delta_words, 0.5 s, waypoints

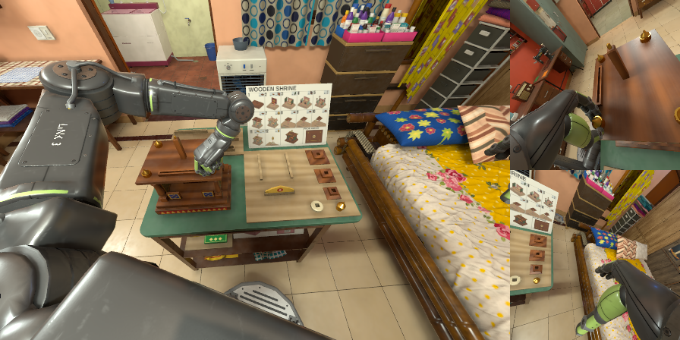R 424 234 191, 0 100 0, 55 0 84, 96, tips 15 -12 123, 21 106 124, 4 106 125, -13 107 122, -28 104 102. L -139 438 369, 0 100 0, 87 0 49, 17, tips 15 -31 124, 24 -64 124, 7 -62 124, -10 -43 56, -22 -42 51. Base. Head 18 50. Camera 1417, 0 77 64, 100 0 0

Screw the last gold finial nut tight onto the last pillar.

R right 0 L left 2 ccw 2 open 6t500504500i500496500m500497500r500501500l501501501 B500500500
